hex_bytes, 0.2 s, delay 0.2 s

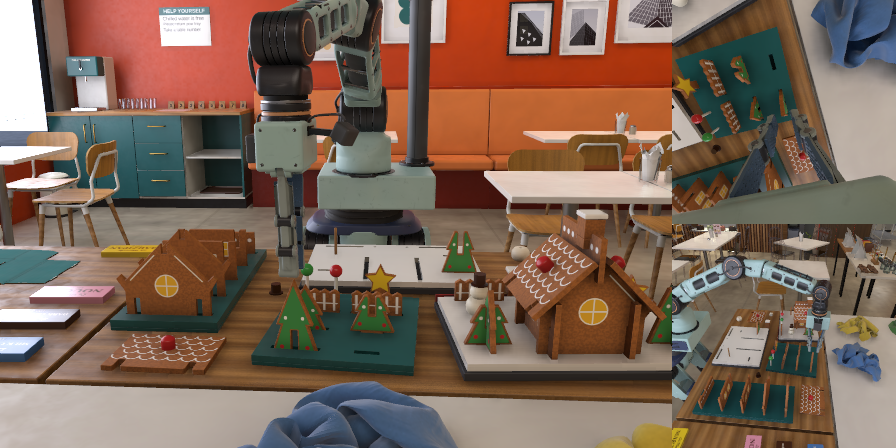R -61 235 768, 1 100 0, -16 0 -99, 25. Base. Camera 382, 0 24 97, 100 1 0

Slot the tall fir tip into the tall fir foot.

80F7F28A37F27DE800D15800800800
